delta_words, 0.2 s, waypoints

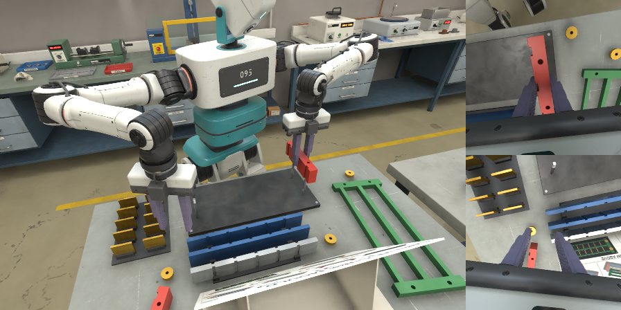R -156 483 396, 0 100 0, 99 0 -11, 50. L 198 513 666, 0 100 -1, 97 0 24, 26. Base. Camera 1464, -3 59 81, 100 4 0

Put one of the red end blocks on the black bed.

R right 0 L down 4 close 26 B500500500
